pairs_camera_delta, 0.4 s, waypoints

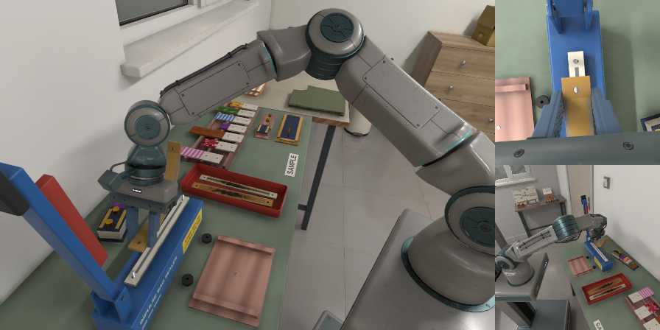R -203 139 562, -15 94 29, -97 -20 16, 30. Base. Camera 609, 7 -80 -59

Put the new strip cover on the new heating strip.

position x=-7 y=+35 z=+1 rotation rx=+0.0 ry=+0.0 rz=+0.1 grip=-3 | base forward=+0 left=+0 turn_left=+0.0
